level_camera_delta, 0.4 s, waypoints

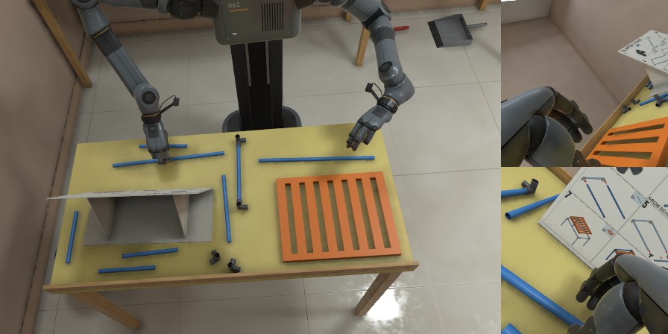R -371 1230 780, 2 100 0, 10 0 -100, 29, tips 17 24 124, 26 70 125, 6 70 125, -13 40 66. L 258 1122 727, -41 77 -49, 49 64 59, 32, tips 17 -22 124, 26 -71 125, 6 -70 125, -13 -40 67. Base. Camera 2051, -5 86 50, 100 6 0

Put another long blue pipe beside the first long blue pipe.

R499528499500500500499t500500500i500500500m500501500r500500500 L500500500500500500499t500500500i500500500r500500500 B500500500
